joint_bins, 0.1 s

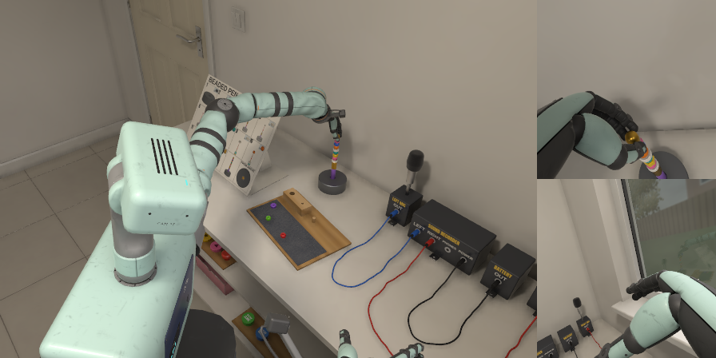R joints 1 131 35 137 -145 31 -27, 433 -111 438, 36 82 -44, 93 -30 21, 81, tips 13 -10 103, 18 89 104, 3 90 105. L joints -9 105 -1 63 102 -54 84, 412 775 208, 33 -7 -94, -18 -98 1, 13, tips 16 -26 103, 20 -53 105, 5 -51 104. Torso joints 224. Base. Camera 318 -456 981, -8 78 -62, 99 10 0

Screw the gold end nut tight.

128 128 128 128 128 128 128 255 128 128 128 128 128 128 128 128 128 156 119 116 128 116 97 162 39 128 128 128 128 128 128 128 128 128 128 128 128 128
